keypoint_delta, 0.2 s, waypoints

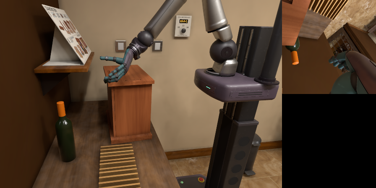R -151 190 766, -96 12 -23, 24 74 -62, 95, tips 15 -8 124, 21 102 125, 4 102 125, -13 102 122, -28 100 105. Base. Camera 631, 1 37 93, 100 -2 0

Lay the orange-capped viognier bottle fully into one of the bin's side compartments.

R504503470502525541492497510t500501500i500500500m500500500r500499500l500501499
